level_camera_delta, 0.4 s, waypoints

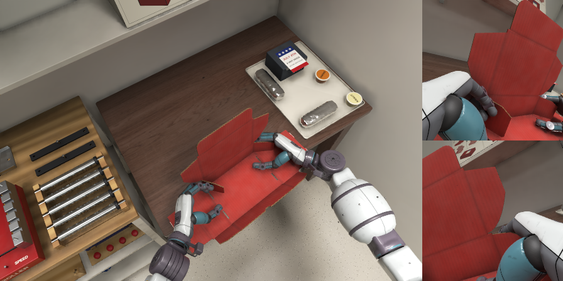R 105 983 445, -89 42 -15, -33 -38 87, 45, tips 31 28 152, 30 95 155, 6 93 154. L -43 953 285, 67 58 46, 45 17 -88, 47, tips 21 -25 153, 30 -91 155, 6 -93 154. Base. Camera 1754, -4 89 46, 100 5 0

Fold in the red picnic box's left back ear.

R499505499500501500505t490494501i500498500m500499500 L530503534503470506501t500501500i500499500m500500500 B500500500
